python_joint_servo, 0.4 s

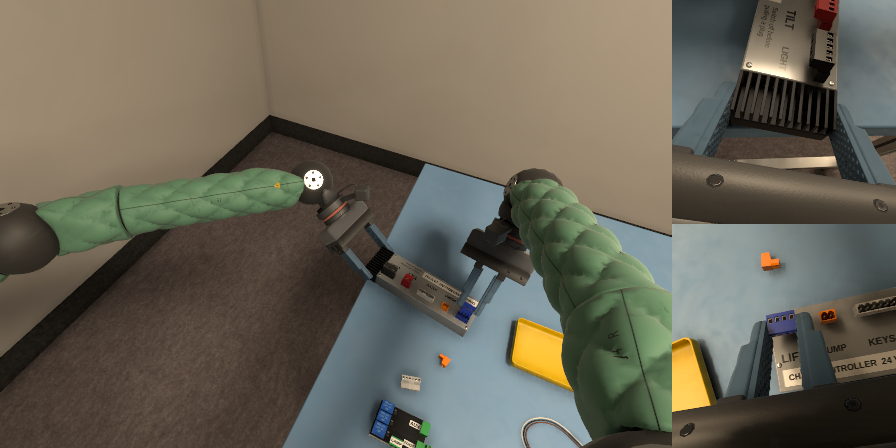R joints -60 126 32 68 134 -105 -159, 729 -663 64, -60 24 -76, 37 93 0, 20. L joints 77 -12 -81 49 -59 60 -66, 807 -485 19, -31 -76 -57, -93 37 0, 70. Torso joints 517. Camera 344 -508 637, 65 16 -74, 26 -97 2
right.servo_j([-1.047, 2.193, 0.566, 1.195, 2.331, -1.839, -2.778])
right.gripper.move(0.020)
left.servo_j([1.350, -0.211, -1.417, 0.851, -1.024, 1.042, -1.152])
left.gripper.move(0.070)
torso.move(0.517)

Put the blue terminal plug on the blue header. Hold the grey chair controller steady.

right.servo_j([-1.053, 2.194, 0.568, 1.196, 2.329, -1.833, -2.781])
right.gripper.move(0.000)
left.servo_j([1.348, -0.212, -1.414, 0.849, -1.021, 1.044, -1.155])
left.gripper.move(0.060)
